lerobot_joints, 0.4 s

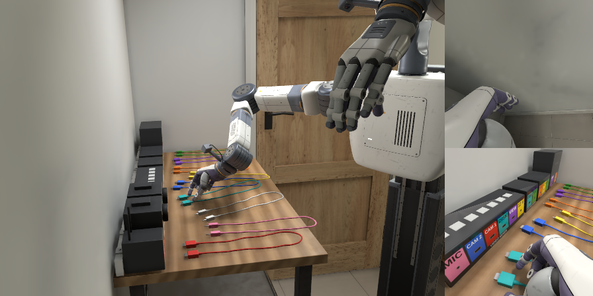R joints 70 80 -99 120 -152 92 -7, 447 -504 34, 54 -18 -82, -31 -95 0, 23, tips 15 20 124, 15 73 125, 7 43 74, -10 40 66, -21 39 60. L joints 111 35 -72 85 76 -98 47, 601 171 433, 0 0 -100, -100 0 0, 96, tips 15 12 123, 21 -106 124, 4 -106 125, -13 -107 122, -28 -104 102. Torso joints 696. Base. Camera 1104 463 551, -61 -74 -29, -77 64 -2
{"right_j1.pos": 69.6, "right_j2.pos": 80.3, "right_j3.pos": -99.4, "right_j4.pos": 120.5, "right_j5.pos": -152.3, "right_j6.pos": 92.4, "right_j7.pos": -7.0, "right_grip.pos": 24, "right_thumb_x.pos": 15.3, "right_thumb_y.pos": 20.3, "right_thumb_z.pos": 124.2, "right_index_x.pos": 15.2, "right_index_y.pos": 73.1, "right_index_z.pos": 125.3, "right_middle_x.pos": 6.7, "right_middle_y.pos": 43.1, "right_middle_z.pos": 73.7, "right_ring_x.pos": -10.0, "right_ring_y.pos": 40.2, "right_ring_z.pos": 66.0, "right_little_x.pos": -21.3, "right_little_y.pos": 39.1, "right_little_z.pos": 59.9, "left_j1.pos": 111.4, "left_j2.pos": 35.1, "left_j3.pos": -71.8, "left_j4.pos": 85.3, "left_j5.pos": 76.5, "left_j6.pos": -97.8, "left_j7.pos": 47.2, "left_grip.pos": 100, "left_thumb_x.pos": 15.1, "left_thumb_y.pos": 12.0, "left_thumb_z.pos": 123.1, "left_index_x.pos": 21.1, "left_index_y.pos": -105.7, "left_index_z.pos": 124.2, "left_middle_x.pos": 4.0, "left_middle_y.pos": -106.2, "left_middle_z.pos": 125.3, "left_ring_x.pos": -12.5, "left_ring_y.pos": -106.9, "left_ring_z.pos": 121.5, "left_little_x.pos": -28.1, "left_little_y.pos": -104.4, "left_little_z.pos": 102.2, "t1.pos": 696.4, "forward.pos": 0.0, "left.pos": 0.0, "turn_left.pos": 0.0}

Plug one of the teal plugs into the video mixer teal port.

{"right_j1.pos": 67.8, "right_j2.pos": 78.9, "right_j3.pos": -100.2, "right_j4.pos": 116.7, "right_j5.pos": -153.9, "right_j6.pos": 88.8, "right_j7.pos": -6.5, "right_grip.pos": 14, "right_thumb_x.pos": 15.4, "right_thumb_y.pos": 26.1, "right_thumb_z.pos": 124.2, "right_index_x.pos": 15.3, "right_index_y.pos": 67.7, "right_index_z.pos": 125.3, "right_middle_x.pos": 6.7, "right_middle_y.pos": 43.1, "right_middle_z.pos": 73.8, "right_ring_x.pos": -10.4, "right_ring_y.pos": 40.2, "right_ring_z.pos": 66.3, "right_little_x.pos": -20.6, "right_little_y.pos": 38.7, "right_little_z.pos": 59.9, "left_j1.pos": 111.4, "left_j2.pos": 35.1, "left_j3.pos": -71.8, "left_j4.pos": 85.3, "left_j5.pos": 76.5, "left_j6.pos": -97.8, "left_j7.pos": 47.2, "left_grip.pos": 100, "left_thumb_x.pos": 15.1, "left_thumb_y.pos": 12.0, "left_thumb_z.pos": 123.1, "left_index_x.pos": 21.1, "left_index_y.pos": -105.7, "left_index_z.pos": 124.2, "left_middle_x.pos": 4.0, "left_middle_y.pos": -106.2, "left_middle_z.pos": 125.3, "left_ring_x.pos": -12.5, "left_ring_y.pos": -106.9, "left_ring_z.pos": 121.5, "left_little_x.pos": -28.1, "left_little_y.pos": -104.4, "left_little_z.pos": 102.2, "t1.pos": 696.4, "forward.pos": 0.0, "left.pos": 0.0, "turn_left.pos": 0.0}
